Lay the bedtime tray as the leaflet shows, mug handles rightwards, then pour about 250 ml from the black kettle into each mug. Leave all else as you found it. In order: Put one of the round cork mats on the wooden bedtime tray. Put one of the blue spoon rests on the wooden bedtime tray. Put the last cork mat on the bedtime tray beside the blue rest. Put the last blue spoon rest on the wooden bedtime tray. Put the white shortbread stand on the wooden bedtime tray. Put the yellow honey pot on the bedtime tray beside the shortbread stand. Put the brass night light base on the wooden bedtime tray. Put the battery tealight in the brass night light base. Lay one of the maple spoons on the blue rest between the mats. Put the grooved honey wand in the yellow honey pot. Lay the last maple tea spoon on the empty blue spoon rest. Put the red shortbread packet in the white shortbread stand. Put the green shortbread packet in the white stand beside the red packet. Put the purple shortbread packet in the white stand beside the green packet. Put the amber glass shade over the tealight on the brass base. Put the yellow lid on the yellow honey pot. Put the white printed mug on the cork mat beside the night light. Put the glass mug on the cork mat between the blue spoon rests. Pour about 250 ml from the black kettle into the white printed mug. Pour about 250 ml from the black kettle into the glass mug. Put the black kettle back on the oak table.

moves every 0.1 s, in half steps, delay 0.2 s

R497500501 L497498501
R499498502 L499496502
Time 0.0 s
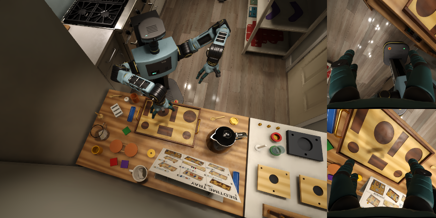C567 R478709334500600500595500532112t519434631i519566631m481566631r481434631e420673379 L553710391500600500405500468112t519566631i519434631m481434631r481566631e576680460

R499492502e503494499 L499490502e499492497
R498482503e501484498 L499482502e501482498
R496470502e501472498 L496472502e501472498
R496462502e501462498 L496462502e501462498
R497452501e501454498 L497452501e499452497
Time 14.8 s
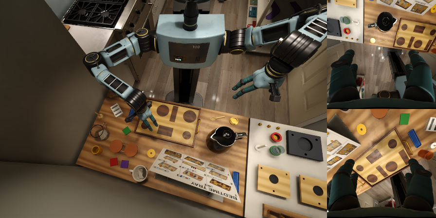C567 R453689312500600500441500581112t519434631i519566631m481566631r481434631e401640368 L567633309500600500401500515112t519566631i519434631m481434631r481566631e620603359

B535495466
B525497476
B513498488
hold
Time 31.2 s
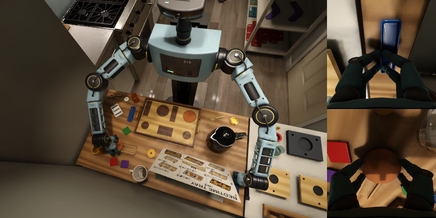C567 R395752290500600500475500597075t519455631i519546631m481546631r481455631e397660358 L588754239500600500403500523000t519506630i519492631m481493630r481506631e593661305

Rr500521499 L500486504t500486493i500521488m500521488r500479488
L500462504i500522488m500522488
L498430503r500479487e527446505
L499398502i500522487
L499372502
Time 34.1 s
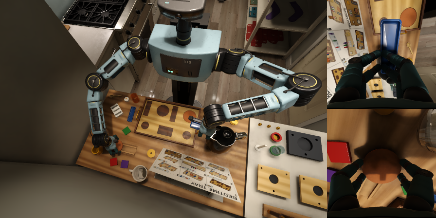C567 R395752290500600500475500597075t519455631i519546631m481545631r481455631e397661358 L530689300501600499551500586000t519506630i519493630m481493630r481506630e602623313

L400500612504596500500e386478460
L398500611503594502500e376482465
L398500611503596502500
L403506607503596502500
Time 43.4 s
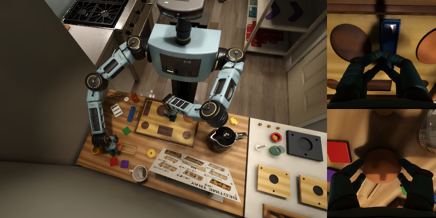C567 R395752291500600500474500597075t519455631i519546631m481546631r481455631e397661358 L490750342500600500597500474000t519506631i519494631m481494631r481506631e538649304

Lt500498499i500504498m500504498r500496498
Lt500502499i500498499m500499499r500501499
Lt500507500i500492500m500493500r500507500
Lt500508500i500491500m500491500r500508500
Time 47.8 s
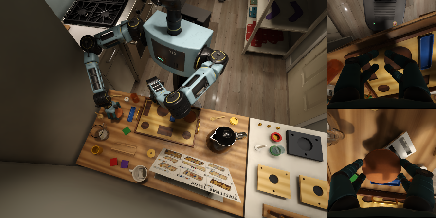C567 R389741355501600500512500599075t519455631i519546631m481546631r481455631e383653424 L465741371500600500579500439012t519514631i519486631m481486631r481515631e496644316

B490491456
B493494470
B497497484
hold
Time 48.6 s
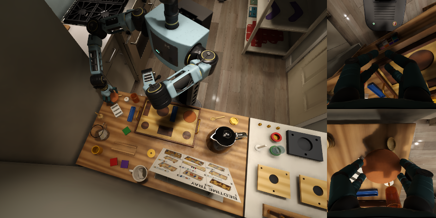C567 R381741379500600500527500596075t519455631i519546631m481546631r481455631e386653448 L459741384500600500570500428012t519514631i519486631m481486631r481515631e482644325

hold
hold
hold
L502498489500486500500
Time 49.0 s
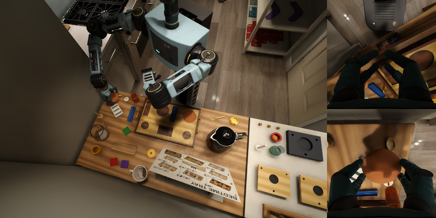C567 R381741379500600500527500596075t519455631i519546631m481546631r481455631e386653448 L459741384500600500570500428012t519514631i519486631m481486631r481515631e481644325

L499496478500468500500
L496494465500446500500
L493494454500428500500
L493494444500416500500
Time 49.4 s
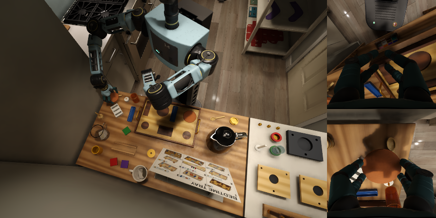C567 R381741379500600500527500596075t519455631i519546631m481546631r481455631e386653448 L458740381500600500579500439012t519514631i519486631m481486631r481515631e483643323

L490492440500408500500
L488492439500406500500
L486492439500404500500
L485492441499404502500
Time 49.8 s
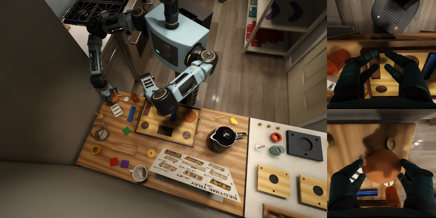C567 R381741379500600500527500596075t519455631i519546631m481546631r481455631e386653448 L456739372500600500599500485012t519514631i519486631m481486631r481515631e489644316

L485492441499404502500
L482492442498404499500
L479492442500404500500
L478492444500404500500
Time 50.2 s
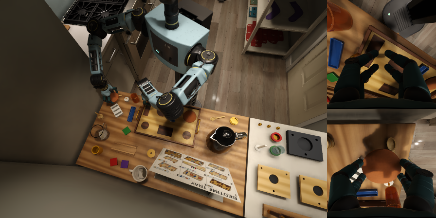C567 R381741379500600500527500596075t519455631i519546631m481546631r481455631e386653449 L453738362500600500592500538012t519514631i519486631m481486631r481515631e495644311

L477492446500404500500e520500487
L477492446500404500500
L474492446500404500500
L472492447497406501500
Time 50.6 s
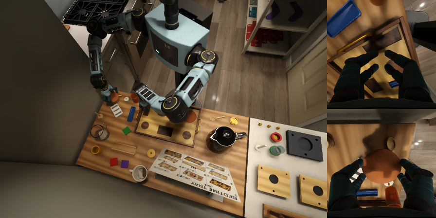C567 R381741379500600500527500596075t519455631i519546631m481546631r481455631e386654449 L449737353500600501558499581012t519514631i519486631m481486631r481515631e499644308

R507496500 L472492447497406501500
R522486495 L469492448497404501500
R545474488500498500500 L468492449500404500500
R581464479500484500500 L467492451500404500500
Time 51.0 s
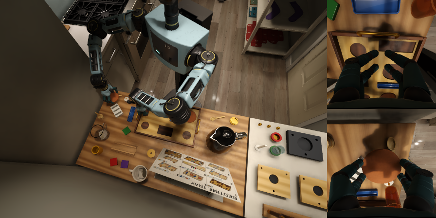C567 R382741379500600500527500596075t519455631i519546631m481546631r481455631e386654449 L445736345500600500515500599012t519514631i519486631m481486631r481515631e501645307

R612464471500468500500 L466490453500404500500
R636472462500448500500e504490444 L463490454499404502500e491500504
R650482459500434500500e509494425 L463492454499404502500e487500506
R656492457501426498500 L460492454499404502500
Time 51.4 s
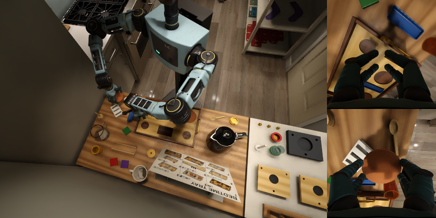C567 R395736375500600500516500599075t519455631i519546631m481545631r481455631e386652447 L439734337501600501461500592012t519514631i519486631m481486631r481515631e501646307

R657496459501424498500 L459492456499406502500
R657498459500424500500 L458492458499410502500
R659500460500424500500 L462492462500416500500
R660500458500424500500 L470494469500432500500
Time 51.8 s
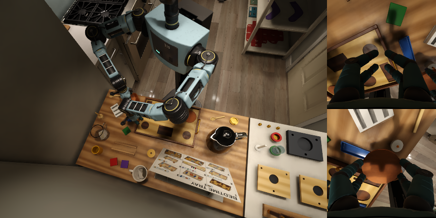C567 R423734367500600500470499595075t519455631i519546631m481545631r481455631e389652430 L431733328500600501415500553012t519514631i519486631m481486631r481515631e498646309

R657500459499422497500 L478494479500450500500
R656502457499420497500 L487496490497472501500
R652506460499420497500
R644520462498438499500 L498498499
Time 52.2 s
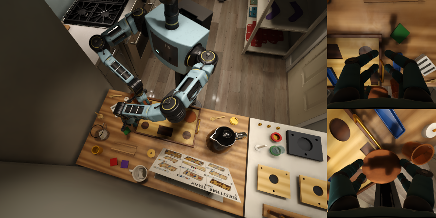C567 R449735360500600501432499573075t519455631i519546631m481545631r481455631e398655411 L427732324500600501403500523012t519514631i519486631m481486631r481515631e496647310

R629532467498460499500
R597544476 L502498501500500500500
R564550483
R534550491
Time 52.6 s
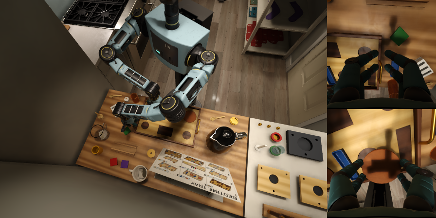C567 R471739355500600501414499551075t519455631i519546631m481545631r481455631e413660397 L426732324500600500402500521012t519514631i519486631m481486631r481515631e496647311

R517544496
R507530500
hold
hold
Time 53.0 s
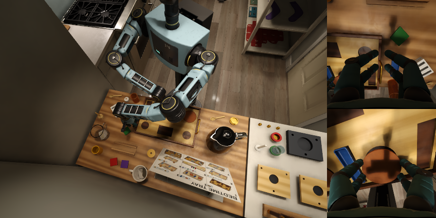C567 R475746353500600501414500551075t519455631i519546631m481545631r481455631e417663395 L427732324500600500402500521012t519514631i519486631m481486631r481515631e496647311

hold
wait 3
R498498503 L500498504
hold
R498500503
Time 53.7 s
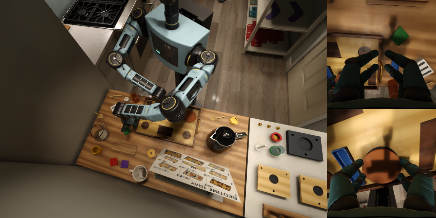C567 R475747353500600500414500551075t519455631i519546631m481545631r481455631e418665395 L427732324500600500402500521012t519514631i519486631m481486631r481515631e496647311

hold
hold
hold
R501508503
R502518504
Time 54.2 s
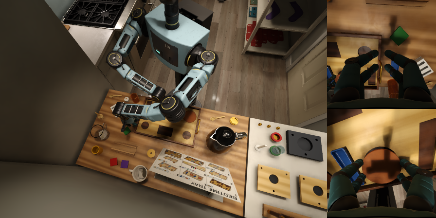C567 R475747353500600500414500551075t519455631i519546631m481545631r481455631e417665395 L426732324500600500402500521012t519514631i519486631m481486631r481515631e496647311

R502524504
R501524503t500510500i500483500m500483500r500516500
Rt500503500i500494500m500494500r500505500
Rt500499500i500501500m500501500r500499500
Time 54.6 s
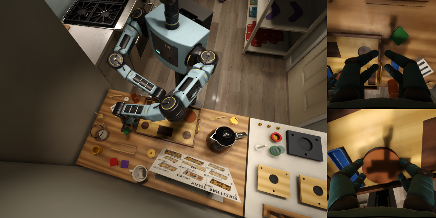C567 R475751354500600500414500551076t519455631i519546631m481546631r481455631e418666395 L426732324500600500402500521012t519514631i519486631m481486631r481515631e496647311

R501498503t500497500i500503500m500503500r500497500
Rt500495500i500505500m500505500r500495500
Rt500493500i500506500m500506500r500494500
Rt500495500i500504500
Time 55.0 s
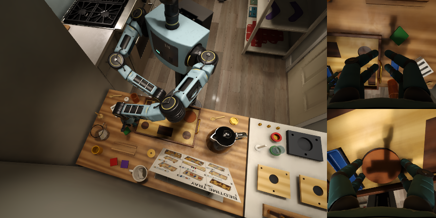C567 R475751354500600500414500551082t519451631i519549631m481549631r481452631e418667395 L426732324500600500402500521012t519514631i519486631m481486631r481515631e496647311

R502498501t500498500i500502500m500502500
Rr500499500
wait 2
R499478506t500490500i500510500m500511500r500490500 L488508519
R491460515499502502500e478470505 L477518537
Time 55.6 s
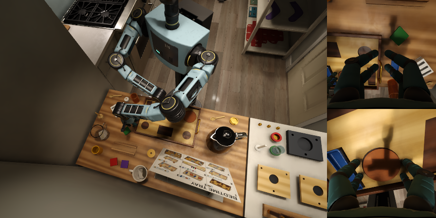C567 R475751353500600500414500551090t519447631i519553631m481553631r481447631e418667395 L426732324500600500402500521012t519514631i519486631m481486631r481515631e496647311

R470454540499516502500 L457532565
R447462571500530500500 L443544585
R428474597500542500500 L437548595
R417480611500546500500 L438550593
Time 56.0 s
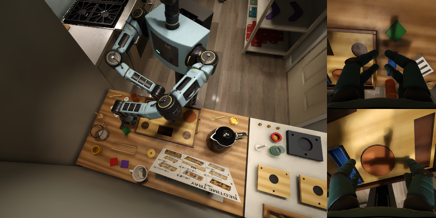C567 R471745358500600500418500557110t519437631i519563631m481563631r481437631e412662398 L421737332501600500402500521012t519514631i519486631m481486631r481515631e489651317

R419484612500546500500 L453546572
R425484602502546501500 L471540548
R442488582503538499500 L487526525
R459490559503528499500
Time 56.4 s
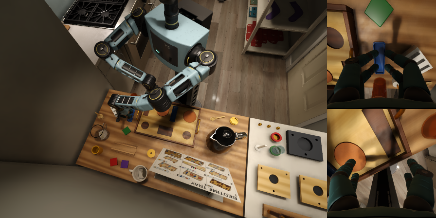C567 R457742376500600498435501576110t519437631i519563631m481564631r481437631e398658413 L412745344501600500402501521012t519514631i519486631m481486631r481515631e480659329

R476496535502516501500 L501504503
hold
R497500508
hold
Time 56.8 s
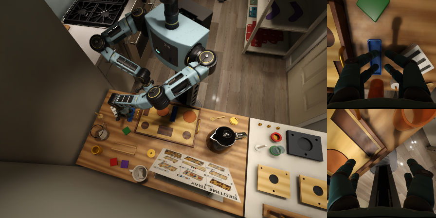C567 R452741383500600499444501583110t519437631i519563631m481564631r481437631e393657421 L411747346500600500402500521012t519514631i519486631m481486631r481515631e479660331

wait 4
R504500498 L504498498
hold
hold
hold
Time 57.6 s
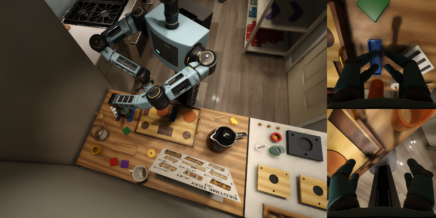C567 R452741383500600499445500583110t519437631i519563631m481564631r481437631e393657421 L411747345500600500402500521012t519514631i519486631m481486631r481515631e479660331

hold
L503514499
L504530498
L506540499
L506538499t500495500i500505500m500505500r500495500
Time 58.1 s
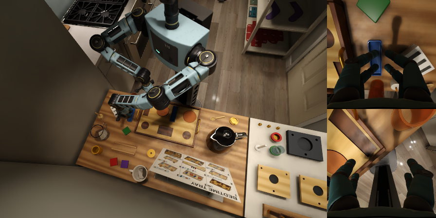C567 R452741383500600499445500583110t519437631i519563631m481564631r481437631e393657421 L411748345500600500402500521012t519514631i519486631m481486631r481515631e479661331

L503528499
Lt500495500i500505500m500505500r500495500
L502506501t500495500i500505500m500505500r500495500
Lt500495500i500505500m500505500r500495500
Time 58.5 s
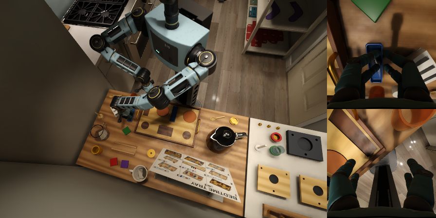C567 R452741383500600499445500583110t519437631i519563631m481564631r481437631e393657421 L411754345500600500402500521003t519510631i519490631m481490631r481511631e479665333

Lt500501500i500501500m500505500r500495500
Lt500495497i500508496m500508496r500492496
Lt500488494i500517491m500516491r500483491
Lt500484491i500523486m500523486r500476485
Lt500485492i500522487m500522487r500477486
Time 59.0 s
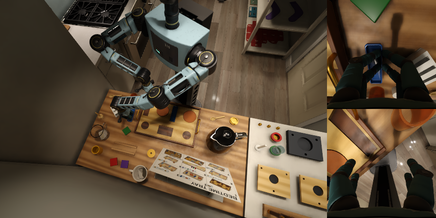C567 R452741383500600499445500583110t519437631i519563631m481564631r481437631e393657421 L411754345500600500402500521000t519508631i519493631m481493631r481508632e479665334

hold
R493492503 Lr500478487
R474478505
R442466506
R409458510
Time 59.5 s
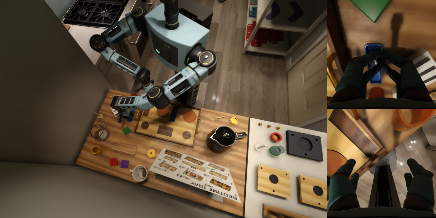C567 R452741383500600499445500583110t519437631i519563631m481564631r481437631e393657421 L411754345500600500402500521000t519507630i519493630m481494631r481507631e479665334

R379462512
R360474514e474456606
R350486515e482464604
R347494516
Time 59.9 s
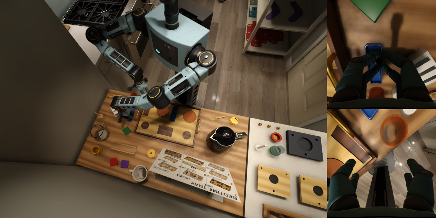C567 R436735384500600499445501583110t519437631i519563631m481564631r481437631e387649438 L411754345500600500402500521000t519507630i519493630m481494631r481507631e479665334

R346498518 L504486500
R346502518 L508464503
R351512516 L522434506
R362526514 L546408517
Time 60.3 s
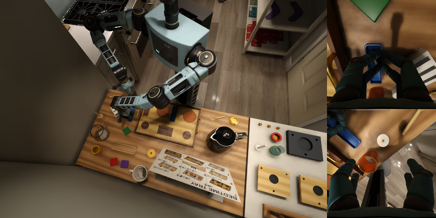C567 R410734387500600499445501583110t519437631i519563631m481564631r481437631e385646453 L411753345500600500402500521000t519507630i519493630m481494631r481507631e479663332

R385534511 L564400526500506500500e533416431
R415536508 L571406530500520500500e534420441
R447528505501500503500 L564428526501542498500e528436459
R475518503e499502490 L548452521501566498500e521462473
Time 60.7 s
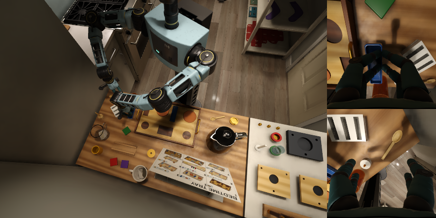C567 R388738389501600499445501583110t519437631i519563631m481564631r481437631e386648457 L418740348499600500403499523000t519507630i519493630m481494631r481507631e484651322

L537472513501584498500
L527484510501594498500
L524492508501596498500
L521496508500596500500
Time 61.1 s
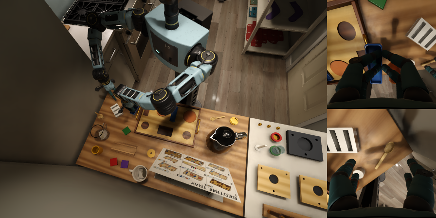C567 R383741389500600500445500583110t519437631i519563631m481564631r481437631e386648456 L425732351499600500417500556000t519507630i519493630m481494631r481507631e488646318

L520498510500596500500
L520498510500596500500
L521498508500596500500
L521498508500596500500
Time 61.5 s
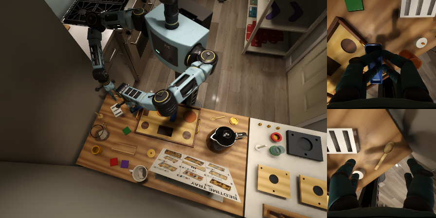C567 R383741389500600500445500583110t519437631i519563631m481564631r481437631e386648456 L428731353500600500459500591000t519507630i519493630m481494631r481507631e489645316

L521498508500596500500
L521498508500596500500
L522498506500596500500
L523500509500596500500
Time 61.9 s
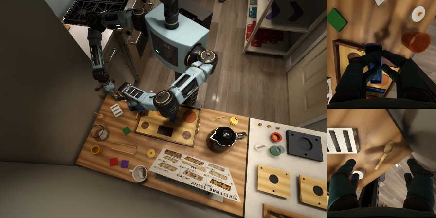C567 R383741389500600500445500583110t519437631i519563631m481564631r481437631e386648456 L431731354500600500512500599000t519506630i519493630m481494631r481507631e490645315

L523500509500596500500e505494496
L524500510500596500500e505494496
L524498510500596500500e505494496
L524498510500596500500e505496496
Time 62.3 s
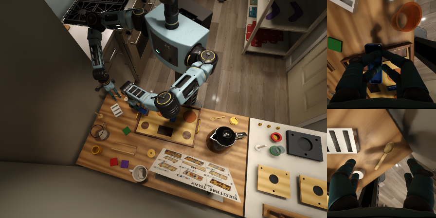C567 R383741389500600500445500583110t519437631i519563631m481564631r481437631e386648456 L434731356500600500562500578000t519506630i519493630m481494631r481507631e491645314

L525500509500596500500e505496496
L525502509498596499500t500487493
L525504509498596499500
L524504510500596500500
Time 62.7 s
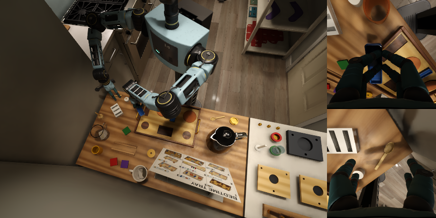C567 R383741389500600500445500583110t519437631i519563631m481564631r481437631e386648456 L438731357499600500594500534000t519506630i519493630m481494631r481507631e492644313

L535514515501582498500
L555532525500558500500
L565548528500534500500
L560556525
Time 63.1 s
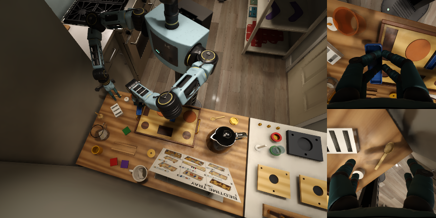C567 R383741389500600500445500583110t519437631i519563631m481564631r481437631e386648456 L441732359500600500599500488000t519507630i519493630m481494631r481507631e493644313

L542554516
L524548510
L513538506
hold
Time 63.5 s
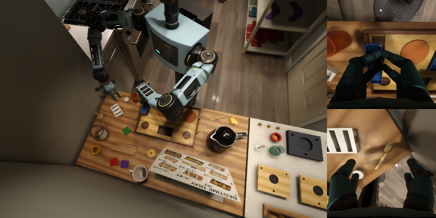C567 R383741389500600500445500583110t519437631i519563631m481564631r481437631e386648456 L451742363500600500596500474000t519507630i519493630m481494631r481507631e493648313

hold
hold
hold
hold
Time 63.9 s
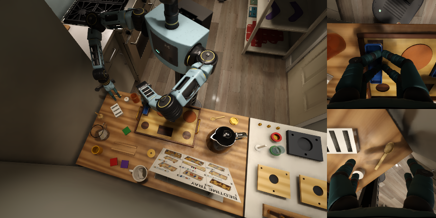C567 R383741389500600500445500583110t519437631i519563631m481564631r481437631e386648456 L452746363500600500596500474000t519507630i519493630m481494631r481507631e493650313

hold
L501510498t500487494m500522487r500477486
L502520497
L502526497
L501524498
L500520500
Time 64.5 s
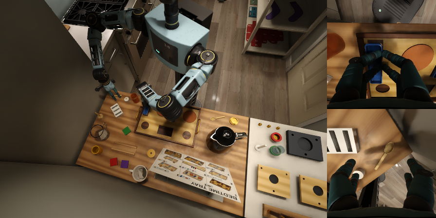C567 R383741389500600500445500583110t519437631i519563631m481564631r481437631e386648456 L451748363500600500597500474000t519507630i519493630m481494631r481507631e492652314

L503518499
L507512500
L510508499t500490495i500517491m500517491r500482490
L508506498t500496499i500506498m500506498r500494498
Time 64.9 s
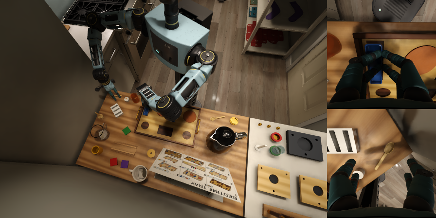C567 R383741389500600500445500583110t519437631i519563631m481564631r481437631e386648456 L451751363500600500596500474000t519507630i519494630m481494630r481507631e492653314

L508504498t500501500i500499500m500499501r500501500
L506498499t500503500i500497500m500497501r500503500
Lt500504499i500495499m500495500r500505499
Lt500506500i500494500m500493500r500506500
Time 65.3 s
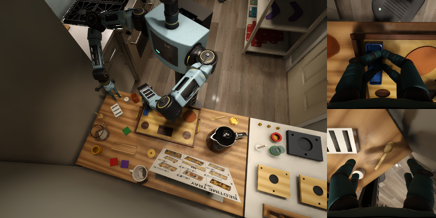C567 R383741389500600500445500583110t519437631i519563631m481564631r481437631e386648456 L452751363500600499596500473001t519509631i519492631m481493631r481509631e492653314

Lt500504500m500493500r500504500
Lm500493500
hold
Lm500498500
